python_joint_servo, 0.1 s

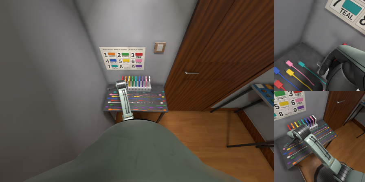R joints -16 14 104 2 -84 11, 617 187 895, -8 11 -99, 99 14 -7, 10, tips 22 35 128, 24 77 130, 8 52 90, -13 48 80. Torso joints 674. Base. Camera 102 1 1644, 58 1 -82, 2 -100 0
arm.servo_j([-0.277, 0.244, 1.808, 0.027, -1.463, 0.184])
arm.gripper.move(0.010)
arm.move_thumb(0.022, 0.035, 0.128)
arm.move_index(0.024, 0.077, 0.130)
arm.move_middle(0.008, 0.052, 0.090)
arm.move_ring(-0.013, 0.048, 0.080)
torso.move(0.674)
base.move(0.000, 0.000, 0.000)

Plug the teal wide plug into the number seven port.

arm.servo_j([-0.271, 0.293, 1.628, 0.101, -1.329, 0.151])
